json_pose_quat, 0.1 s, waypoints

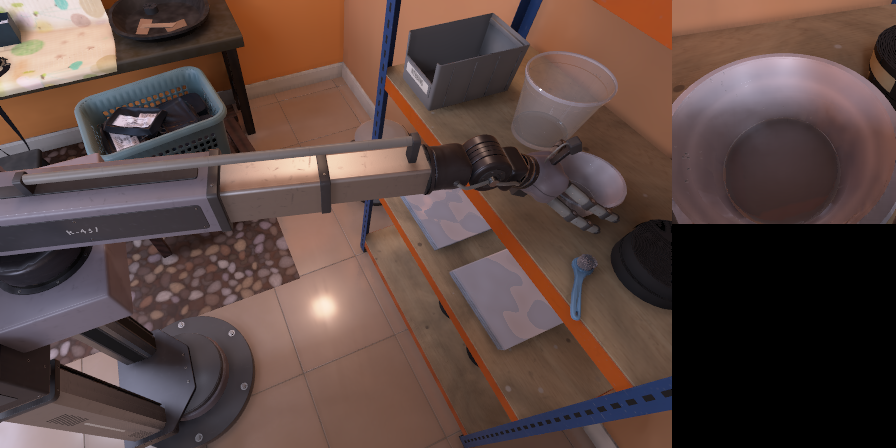R 1008 -247 47, 89 -24 -38, -26 -97 -1, 126, tips 19 -88 138, 18 88 138, -18 88 138, -18 -88 138. Camera 398 -491 601, 21 51 -83, 92 -38 0
{"arm": {"position": [1.008, -0.247, 0.047], "rotation": [0.069, 0.824, -0.110, 0.551], "gripper": 0.126, "thumb": [0.019, -0.088, 0.138], "index": [0.018, 0.088, 0.138], "middle": [-0.018, 0.088, 0.138], "ring": [-0.018, -0.088, 0.138]}}

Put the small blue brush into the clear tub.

{"arm": {"position": [1.008, -0.247, 0.046], "rotation": [0.075, 0.826, -0.105, 0.548], "thumb": [0.018, -0.089, 0.137], "index": [0.018, 0.089, 0.137], "ring": [-0.018, -0.089, 0.138]}}
